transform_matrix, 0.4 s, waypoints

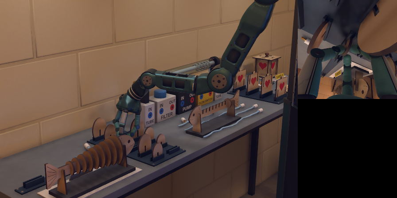R 529 -216 54, 27 21 -94, -60 80 0, 15, tips 0 -16 152, 14 8 152, -14 8 152. Base. Camera 781 1484 711, -20 -94 -29, -98 20 0
matrix: -0.752 -0.601 0.270 0.529 -0.564 0.800 0.205 -0.216 -0.339 0.002 -0.941 0.054; gripper: 0.015; thumb: 0.000 -0.016 0.152; index: 0.014 0.008 0.152; middle: -0.014 0.008 0.152
base: 0.000 0.000 0.000

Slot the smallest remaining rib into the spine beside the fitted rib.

matrix: -0.753 -0.600 0.271 0.528 -0.565 0.800 0.203 -0.215 -0.339 0.000 -0.941 0.051; gripper: 0.000; thumb: 0.000 -0.015 0.153; index: 0.008 0.005 0.152; middle: -0.007 0.004 0.153
